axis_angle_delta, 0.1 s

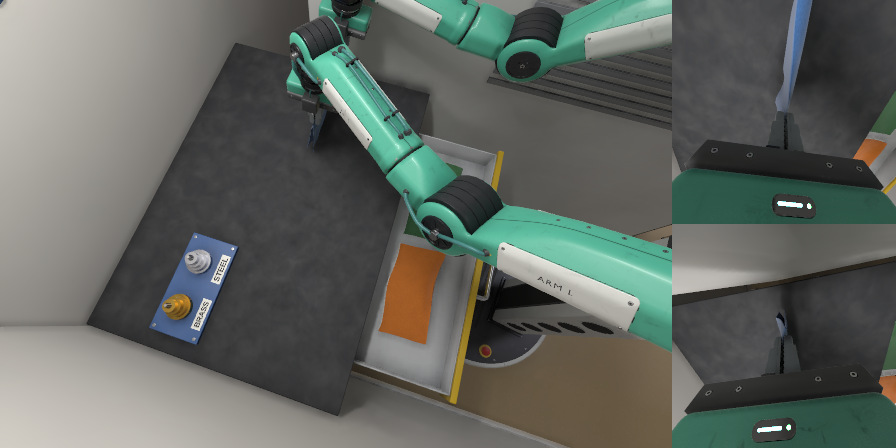R 766 -201 965, 7 1 -100, -98 -16 -7, 2. L 730 -1 965, 7 1 -100, -99 -15 -7, 3. Base. Camera 479 386 1606, 13 -26 -96, -89 -46 0

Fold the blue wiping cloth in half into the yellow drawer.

right position: -0.4 0.0 0.3; rotation: -0.05 -1.00 0.03 0.3; gripper: 0.3
left position: -0.4 0.0 0.3; rotation: 0.15 -0.99 -0.01 0.1; gripper: 0.3
